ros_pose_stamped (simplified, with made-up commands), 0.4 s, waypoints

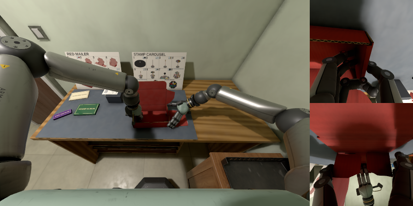R 535 -86 48, -7 78 -62, -99 -12 -4, 126, tips 0 -76 143, 23 85 141, 0 85 141, -23 87 141. L 521 133 47, 22 11 -97, -7 99 10, 11, tips 0 13 146, 23 -24 148, 0 -16 146, -23 21 93. Base. Head 0 48. Camera 132 -1 611, 67 0 -74, 0 -100 0
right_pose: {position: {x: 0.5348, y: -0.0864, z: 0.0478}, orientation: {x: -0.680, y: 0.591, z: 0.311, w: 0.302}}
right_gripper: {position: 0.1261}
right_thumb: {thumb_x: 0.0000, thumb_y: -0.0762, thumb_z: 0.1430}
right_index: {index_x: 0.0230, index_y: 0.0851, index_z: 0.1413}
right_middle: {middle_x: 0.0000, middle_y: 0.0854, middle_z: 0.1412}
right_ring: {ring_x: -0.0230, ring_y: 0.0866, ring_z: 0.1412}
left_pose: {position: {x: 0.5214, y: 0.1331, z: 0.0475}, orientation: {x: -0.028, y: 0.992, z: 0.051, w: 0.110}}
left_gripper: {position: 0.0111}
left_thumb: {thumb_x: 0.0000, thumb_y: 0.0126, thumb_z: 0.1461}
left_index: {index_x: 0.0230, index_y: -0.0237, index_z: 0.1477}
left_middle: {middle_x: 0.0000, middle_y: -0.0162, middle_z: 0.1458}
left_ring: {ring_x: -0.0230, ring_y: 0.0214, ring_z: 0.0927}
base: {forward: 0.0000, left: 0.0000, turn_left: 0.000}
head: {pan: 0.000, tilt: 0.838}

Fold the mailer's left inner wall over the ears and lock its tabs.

right_pose: {position: {x: 0.5351, y: -0.0864, z: 0.0476}, orientation: {x: -0.680, y: 0.591, z: 0.312, w: 0.302}}
right_thumb: {thumb_x: 0.0005, thumb_y: -0.0750, thumb_z: 0.1434}
right_index: {index_x: 0.0230, index_y: 0.0853, index_z: 0.1412}
right_middle: {middle_x: 0.0000, middle_y: 0.0856, middle_z: 0.1415}
right_ring: {ring_x: -0.0230, ring_y: 0.0871, ring_z: 0.1415}
left_pose: {position: {x: 0.5201, y: 0.1330, z: 0.0355}, orientation: {x: -0.029, y: 0.993, z: 0.048, w: 0.103}}
left_gripper: {position: 0.0005}
left_thumb: {thumb_x: 0.0000, thumb_y: -0.0027, thumb_z: 0.1384}
left_index: {index_x: 0.0230, index_y: -0.0239, index_z: 0.1473}
left_middle: {middle_x: 0.0000, middle_y: -0.0145, middle_z: 0.1453}
left_ring: {ring_x: -0.0230, ring_y: 0.0198, ring_z: 0.0991}
base: {forward: 0.0000, left: -0.0002, turn_left: 0.000}
